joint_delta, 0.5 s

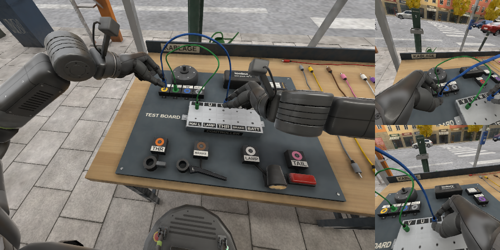R joints 107 49 -97 134 42 -68 134, 478 -68 86, 24 60 -76, 93 -37 0, 1, tips 14 36 124, 16 59 127, 7 44 65, -10 42 58, -21 41 53. L joints 71 59 -47 122 71 -62 75, 504 140 129, 4 -67 -74, -100 -5 0, 0, tips 13 -37 125, 15 -60 126, 7 -44 65, -10 -43 58, -22 -41 52. Torso joints 187. Base. Camera 149 11 419, 57 9 -82, 12 -99 -2

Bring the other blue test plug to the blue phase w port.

R476498487498464506511499t501507498i501492498m500500499r500500500l500500500 L499500500500500500500499t501492498i501508498m500500500r500500500l500500499 B500500500
